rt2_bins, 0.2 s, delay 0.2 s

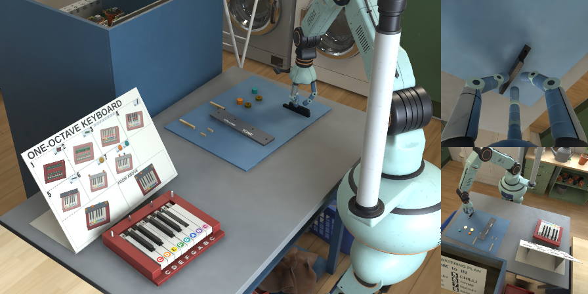R 474 -219 51, 1 1 -100, 7 -100 0, 23, tips 0 -19 147, 17 10 147, -17 10 146. Base. Camera -576 1259 1140, 57 -58 -59, -71 -70 1

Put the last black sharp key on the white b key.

0 128 128 128 128 128 128 226 128 132 128 124 126 128 131 126 128 128 128 128
